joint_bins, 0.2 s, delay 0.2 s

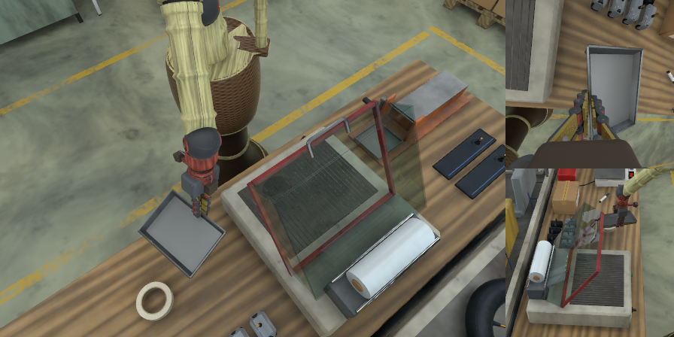R joints -15 20 28 91 -22 32 -27, 650 105 229, 21 -15 -96, 84 -48 26, 4. Torso joints 343. Camera 985 345 1084, -50 -11 -86, -15 99 -4

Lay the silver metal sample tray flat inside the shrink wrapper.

123 118 129 141 137 122 101 1 128
